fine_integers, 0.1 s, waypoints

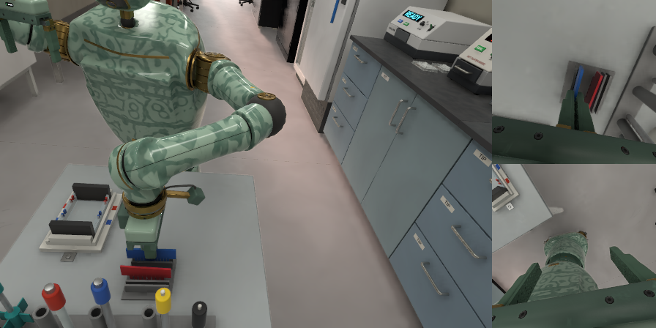R 341 -153 276, 0 0 -100, 0 -100 0, 110. L 633 285 58, 1 1 -100, 96 28 1, 2. Base. Camera 955 480 559, -79 -10 -60, -22 97 13
34055,-15302,27604,-31413,-1,45,11000,63311,28479,5800,-18819,-25149,-165,245,0,0,0

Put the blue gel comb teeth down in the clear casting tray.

34023,-15246,27613,-31411,-2,29,11000,63146,27755,9227,-18880,-25237,4,5,-32,41,0
